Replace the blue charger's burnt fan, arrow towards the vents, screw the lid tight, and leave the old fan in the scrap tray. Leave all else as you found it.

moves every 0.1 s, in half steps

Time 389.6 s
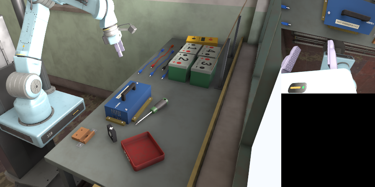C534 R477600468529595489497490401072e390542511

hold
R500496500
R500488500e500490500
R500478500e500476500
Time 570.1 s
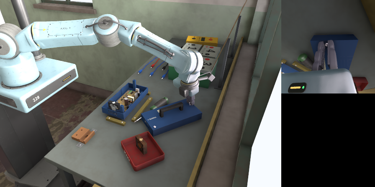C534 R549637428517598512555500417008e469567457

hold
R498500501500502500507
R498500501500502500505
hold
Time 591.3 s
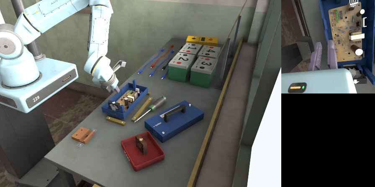C534 R471635451523587544588500453015e455532486

R498530501
R498526501
R497520502
R496516501
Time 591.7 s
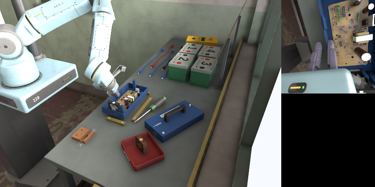C534 R470640451523587544589500453015e457538487

hold
R500502500
R500500500500500500485
hold
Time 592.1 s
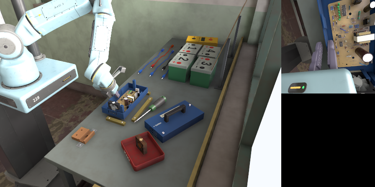C534 R470641451523587544588500453013e458539487

hold
hold
hold
hold
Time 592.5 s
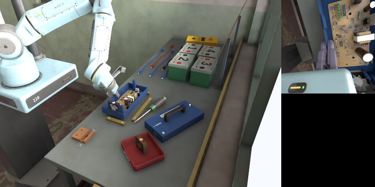C534 R470641451523587544588500453002e458539487

hold
hold
hold
hold
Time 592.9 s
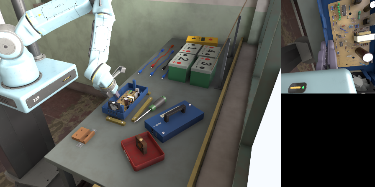C534 R470641451523586544588500453002e458539487

R500498500
R502494499
R505494496
R507494492
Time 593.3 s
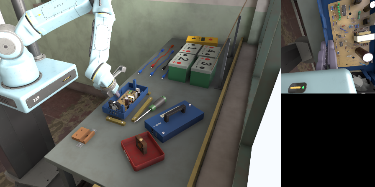C534 R471640451523587545588501453002e458538486

R509496488499498498500
R510496487
R512496486500498500500
R510496487500498500500
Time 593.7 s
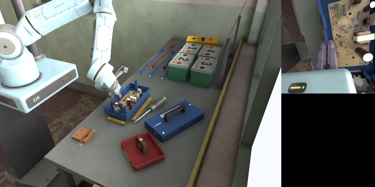C534 R473640448522587545589501455002e458538484

R505498491499498498500
R504500495
R503500498
R502500499
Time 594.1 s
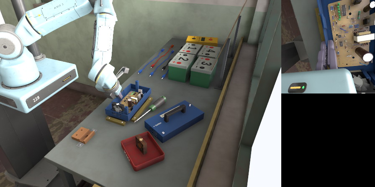C534 R474640447522587545589500455002e459539483

hold
hold
hold
hold
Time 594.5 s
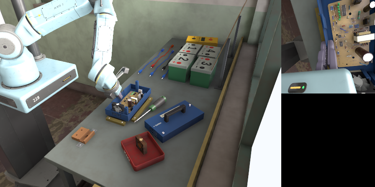C534 R474640447522587545589500455002e459539483

hold
hold
hold
hold
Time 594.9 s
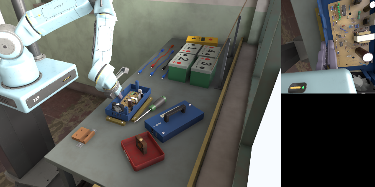C534 R474640447522587545589500455002e459539483

hold
hold
hold
hold
R502500499
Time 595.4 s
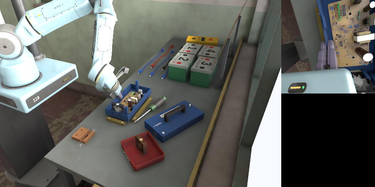C534 R474640447522587545589500455002e459539483

R503502500
R503504500
R500504500
R499504498
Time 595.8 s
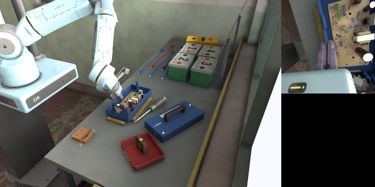C534 R474641447522586545589500455002e459540483

R499506498
R499508498
R500508500
R500510500
